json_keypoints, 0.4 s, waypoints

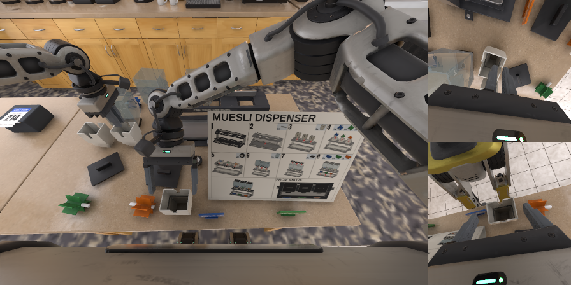R 231 105 924, -64 0 -77, 0 100 0, 98. L 459 330 932, 0 -1 -100, -100 -2 0, 12. Base. Head 0 54. Camera 113 0 1291, 58 0 -81, 0 -100 0
{"right": {"points": [307.6, 104.6, 1016.3, 230.3, 45.8, 924.5, 230.8, 163.7, 924.2]}, "left": {"points": [458.5, 330.5, 1051.8, 443.0, 329.4, 931.7, 474.5, 330.1, 931.8]}, "base": [0.0, 0.0, 0.000], "head": [0.000, 0.950]}

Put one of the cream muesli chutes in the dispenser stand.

{"right": {"points": [288.5, 105.3, 962.1, 211.3, 46.5, 870.2, 211.8, 164.4, 869.9]}, "left": {"points": [459.1, 330.4, 1051.8, 443.2, 329.3, 931.8, 474.7, 329.9, 931.8]}, "base": [-0.1, 0.1, 0.000]}
